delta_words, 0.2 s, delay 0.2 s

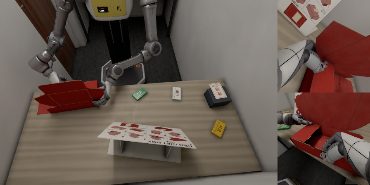R -462 837 521, 51 83 24, 30 9 -95, 0, tips 18 46 132, 22 60 134, 5 59 133, -11 57 130. L -293 809 403, -91 28 -30, -39 -33 86, 11, tips 18 -45 129, 24 -68 134, 7 -75 135, -11 -85 131. Base. Camera 899, -1 88 48, 100 1 0

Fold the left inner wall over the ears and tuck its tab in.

R down 1 near 1 tipaway 0t502535479i499480491m500491496r500496498 L left 3 down 10 away 5 tipnear 4 ccw 2 tipright 7 open 17t496517504i500497500m500502500r500500500 B500500500
